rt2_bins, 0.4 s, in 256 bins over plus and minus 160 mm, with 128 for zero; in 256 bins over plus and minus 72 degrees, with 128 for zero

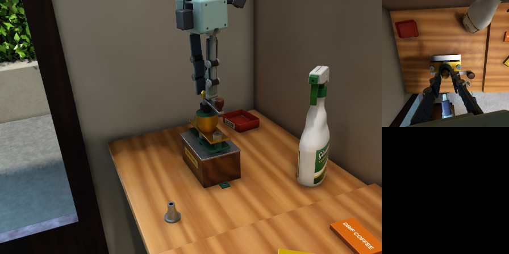R 544 62 206, 0 0 -100, 11 -99 0, 29. Base. Camera 195 -598 466, 38 82 -43, 89 -45 -7

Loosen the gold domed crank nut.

0 128 128 128 128 128 127 238 128 128 128
